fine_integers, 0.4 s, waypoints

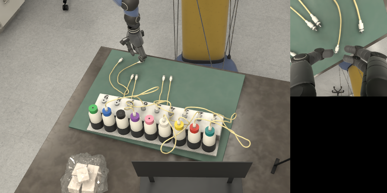R 624 -355 62, 0 1 -100, -80 -60 0, 26, tips 0 -25 158, 15 24 161, -15 24 160. Base. Camera 2120 -38 1548, -63 -13 -77, -10 99 -8
62362,-35515,6188,-28051,14032,98,2640,0,-2516,15826,1517,2395,16061,-1517,2353,16002,0,0,0

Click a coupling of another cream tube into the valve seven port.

62738,-35781,3755,-26439,16843,23,2663,0,-2507,15828,1517,2401,16052,-1517,2364,15993,-14,4,-1
